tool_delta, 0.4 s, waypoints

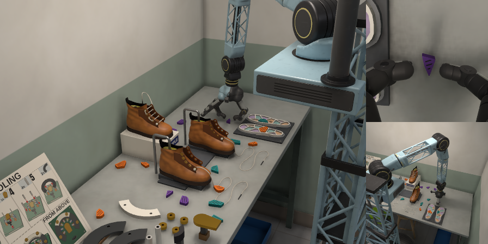R 194 920 1845, -4 100 1, -93 -4 36, 35, tips 0 -30 158, 30 124 157, 0 28 160, -30 125 157. Camera 945, -1 45 89, 100 3 0

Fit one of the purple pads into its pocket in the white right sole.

R499503503499500500501t500500500i500500500m500500500r500499501
